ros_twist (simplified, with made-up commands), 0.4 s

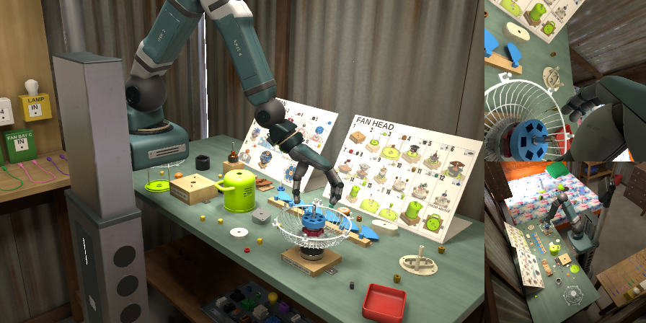R 272 -447 171, -22 -25 -94, 76 -65 0, 70, tips 15 4 125, 21 89 125, 4 89 125. Base. Camera -470 -1103 615, 58 74 -33, 79 -62 0

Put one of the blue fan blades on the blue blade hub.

twist: {linear: {x: 0.000, y: 0.000, z: 0.004}, angular: {x: 0.00, y: 0.00, z: 0.00}}
gripper: {position: 0.065}
thumb: {thumb_x: 0.020, thumb_y: 0.016, thumb_z: 0.000}
index: {index_x: 0.000, index_y: -0.017, index_z: 0.000}
middle: {middle_x: 0.000, middle_y: -0.015, middle_z: 0.000}
cmd_vel: {linear: {x: 0.000, y: 0.000}, angular: {z: 0.000}}
